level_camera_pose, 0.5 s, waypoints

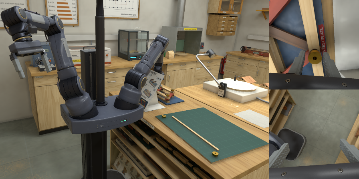R -382 234 827, 36 91 -20, -48 0 -88, 110. L 214 592 1752, 1 100 0, -96 1 -28, 38. Base. Camera 675, 1 33 94, 100 -4 0
R405559457536591480452500412110 L554648688501600500404501472038 B500500500

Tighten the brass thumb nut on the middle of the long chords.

L553648688501600500480500402038
